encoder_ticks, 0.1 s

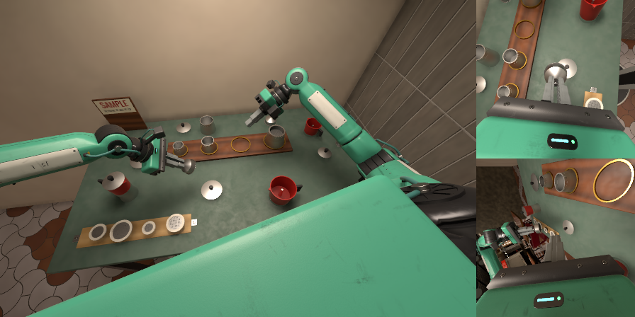R joints 30 45 -21 99 100 -86 30, 565 -242 233, -1 79 -62, -1 -62 -79, 0. L joints 88 40 -108 112 -84 39 -41, 512 36 189, 0 -59 -81, -96 22 -16, 7. Torso joints 781. Base. Camera 123 -27 711, 53 -21 -82, -36 -93 0
2390,2555,1808,3173,3180,1068,2386,0,3049,2500,816,3318,1098,2487,1577,7,781,0,0,2048

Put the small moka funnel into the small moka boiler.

2344,2502,1854,3190,3263,1119,2376,0,3003,2526,864,3310,1189,2422,1656,0,785,0,0,2048
